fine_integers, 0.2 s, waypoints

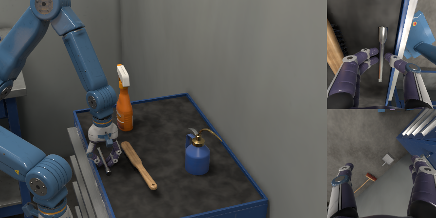R 660 -225 1114, 0 0 -100, 0 100 0, 126, tips 0 -75 146, 12 74 147, -12 74 147. L 453 291 976, 0 -1 -100, -71 -70 1, 13, tips 0 16 145, 12 -15 146, -12 -14 146. Camera 1246 -903 2034, -38 77 -52, 90 44 1
66014,-22499,111432,0,-31382,3,12610,0,-7487,14559,1152,7362,14675,-1152,7361,14675,45291,29117,97619,28928,-12042,4,1321,0,1565,14473,1151,-1493,14594,-1152,-1440,14589

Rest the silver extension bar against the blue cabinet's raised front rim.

66026,-22506,111433,-1,-31402,1,12610,0,-7487,14559,1151,7360,14675,-1152,7360,14675,45337,29142,98527,28933,-12045,7,1367,0,1585,14471,1151,-1562,14594,-1152,-1415,14592
